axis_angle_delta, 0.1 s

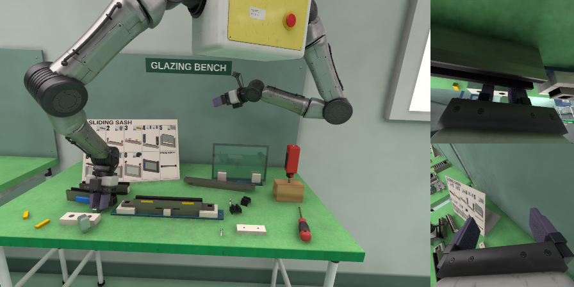R 329 -116 366, 85 40 -34, 42 -91 0, 94. L 221 437 22, -27 21 -94, -61 -80 -1, 24. Base. Camera -591 440 455, 84 -48 -26, -49 -87 4

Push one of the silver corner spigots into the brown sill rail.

right position: 0.0 0.0 0.0
left position: 0.0 0.0 0.2; gripper: 0.0
base: 0.0 0.0 0.0
